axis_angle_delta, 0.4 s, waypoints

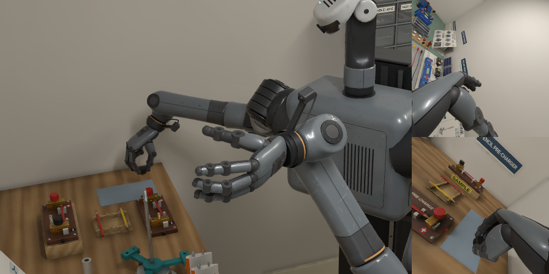R -27 -788 855, 0 -1 -100, 85 -53 0, 14, tips 17 31 123, 25 61 124, 6 62 125, -13 41 58. L 527 -11 1339, 59 -79 17, -80 -55 23, 96, tips 17 13 122, 29 -106 123, 6 -107 125, -18 -107 121. Base. Camera 1267 659 1819, -68 -61 -41, -65 76 -6

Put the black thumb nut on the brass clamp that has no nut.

right position: 3.1 4.6 2.5; rotation: -0.01 0.00 1.00 33.2; gripper: 0.0; thumb: 0.2 2.0 -0.7; index: -0.1 -0.9 -0.3; middle: 0.0 -1.1 -0.4; ring: 0.0 0.0 0.0
left position: 0.0 0.0 0.0
base: 0.0 0.0 0.0
